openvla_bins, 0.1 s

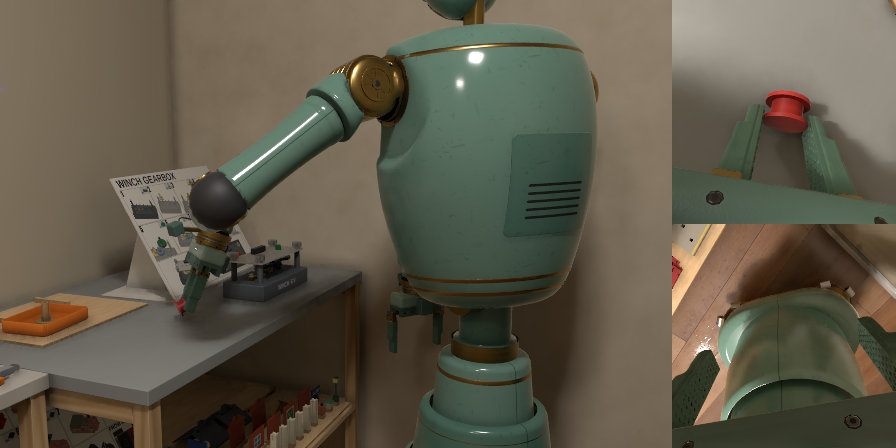R 182 273 1626, 0 99 15, 88 -8 47, 110. L -292 156 1397, -35 94 -2, -41 -14 90, 32. Base. Camera 1202, 0 -99 -15

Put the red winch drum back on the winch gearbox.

128 128 128 128 128 128 255 127 126 128 140 132 101 0 128 128 128
